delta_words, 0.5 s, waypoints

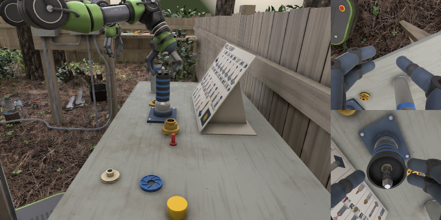R -6 195 849, -2 100 -2, -90 -1 43, 55, tips 0 -37 135, 12 36 136, -12 36 136. L -264 173 1226, 0 100 0, 57 0 82, 29, tips 0 24 145, 12 -23 147, -12 -23 146. Base. Camera 365, 0 37 93, 100 -1 0

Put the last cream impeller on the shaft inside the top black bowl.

R left 40 up 64 near 35 cw 14 open 3t500499502i500501501m500501501 L right 0 open 1t500501500i500499500m500499500 B500500500
